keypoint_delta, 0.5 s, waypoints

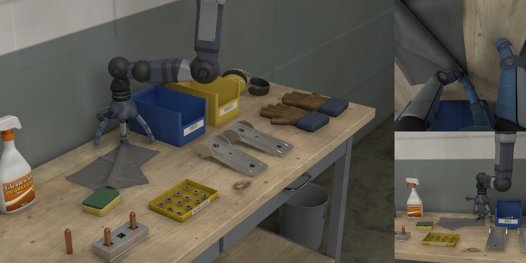R -247 927 1905, 1 100 0, -9 0 100, 0, tips 0 -7 148, 90 0 145, 1 7 148, -91 0 145. Base. Camera 1848, 0 43 90, 100 1 0

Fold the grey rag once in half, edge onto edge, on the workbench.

R500500500503500480499500519t500487499i520500488m498512499r478500487 B500500500
